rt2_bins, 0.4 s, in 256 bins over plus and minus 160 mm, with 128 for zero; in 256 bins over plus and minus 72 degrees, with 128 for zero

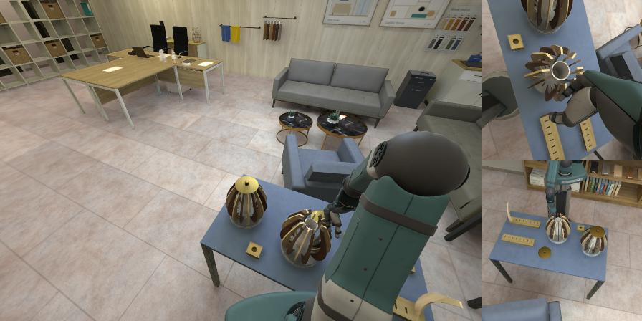R 362 -217 1124, -60 -5 -80, 80 7 -60, 17, tips 15 24 125, 15 69 126, 6 44 74. Base. Camera 24 168 1820, 75 -5 -66, -6 -100 0

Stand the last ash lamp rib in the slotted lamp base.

0 71 92 128 128 128 46 211 128 128 128 128 128 128 128 128 128 128 128 128
